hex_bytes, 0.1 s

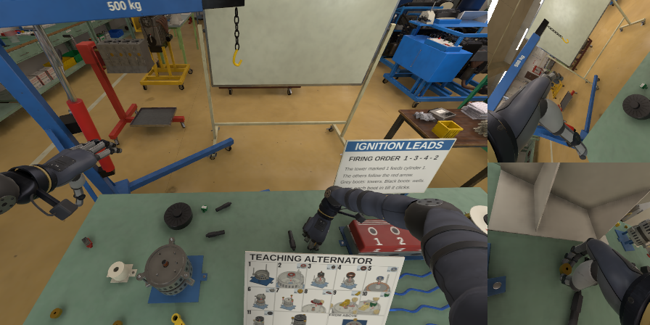R 283 782 307, 0 100 0, -59 0 -81, 19, tips 15 27 124, 25 61 126, 6 62 125, -10 40 64, -21 39 57. L -384 400 336, -15 91 38, -34 32 -89, 96, tips 15 33 109, 21 -127 110, 4 -127 111, -13 -128 107, -30 -123 86. Base. Camera 1603, 0 72 70, 100 0 0

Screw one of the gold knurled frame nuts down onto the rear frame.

8007FF78D800800800F578008008008008008008008008008008007F080180E7E3800800800800800800000800800800800800800800800800800800800800800800800800800
